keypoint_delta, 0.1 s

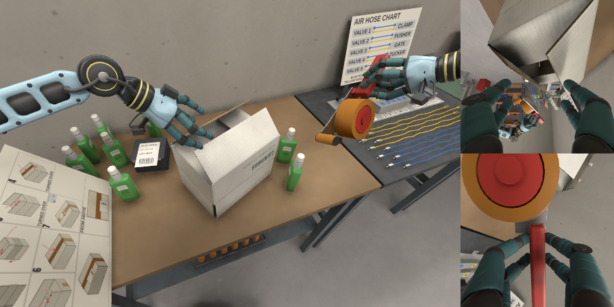R 378 302 514, -61 57 55, -67 -74 3, 15, tips 19 -16 131, 19 16 131, -19 17 131, -19 -15 130. L -78 340 384, 67 71 20, -29 0 96, 79, tips 18 48 131, 19 -48 131, -19 -48 131, -19 47 131. Base. Head 0 49. Camera 648, 0 75 66, 100 0 0

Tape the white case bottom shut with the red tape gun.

R444483533481457523500482510t500522489i500468480m500468482r500531482 L500500500498500504501500495t500500500i500500500m500500500r500500500 B500500500 E500500
